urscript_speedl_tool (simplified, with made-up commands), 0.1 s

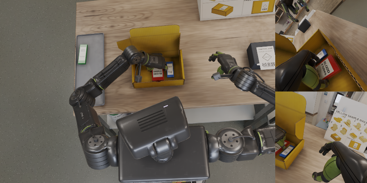R 215 1180 501, -35 93 12, 0 -12 99, 63, tips 15 8 124, 24 85 125, 6 86 126, -10 41 65, -21 39 60. L -31 1297 552, -2 99 11, -100 -1 -4, 36, tips 15 -12 124, 15 -81 125, 7 -45 63, -10 -43 56, -22 -42 51. Base. Camera 2179, -9 94 32, 100 10 0

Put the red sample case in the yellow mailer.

right: speedl(in_tool([0.000, 0.000, 0.000, 0.00, 0.00, 0.00]), a=5)
right: rq_move(88)
right: set_thumb([0.000, 0.000, 0.000])
right: set_index([0.000, 0.000, 0.000])
right: set_middle([0.000, 0.000, 0.000])
right: set_ring([0.000, 0.000, 0.000])
right: set_little([0.000, 0.000, 0.000])
left: speedl(in_tool([0.000, 0.000, 0.000, 0.00, 0.00, 0.00]), a=5)
left: rq_move(147)
left: set_thumb([0.001, 0.026, 0.001])
left: set_index([0.001, -0.026, 0.000])
left: set_middle([0.000, 0.000, 0.000])
left: set_ring([0.000, 0.000, 0.000])
left: set_little([0.000, 0.000, 0.000])
set_base([0.000, 0.000, 0.00])
